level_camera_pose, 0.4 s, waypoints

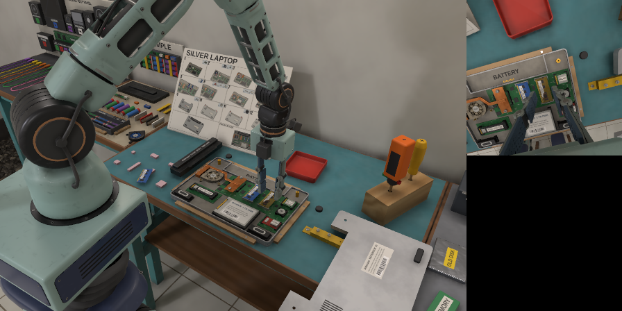R 89 650 790, 0 100 0, 81 0 -58, 38. Base. Camera 709, -1 56 83, 100 2 0
R522663448500600500581500442038 B500500500

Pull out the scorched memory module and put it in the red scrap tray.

R522668448500600501581500442038
